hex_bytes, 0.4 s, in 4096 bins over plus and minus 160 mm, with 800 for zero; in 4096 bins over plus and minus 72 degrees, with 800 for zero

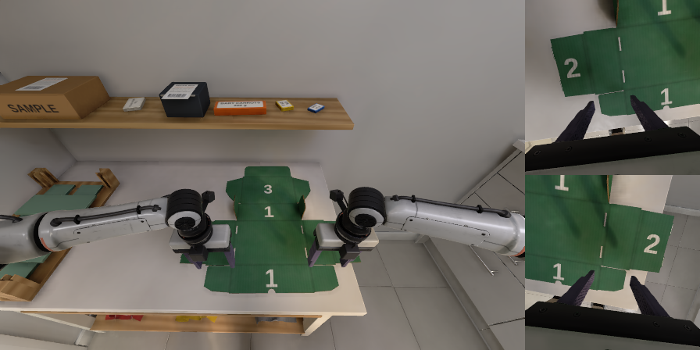R 185 557 223, -5 100 1, 100 5 1, 84. L -133 558 220, 6 100 1, 100 -6 1, 84. Base. Head 0 44. Camera 1376, 0 69 72, 100 0 0

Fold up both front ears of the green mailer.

77A8278F680080080058D77A7DA8F680080080056F800800800800800
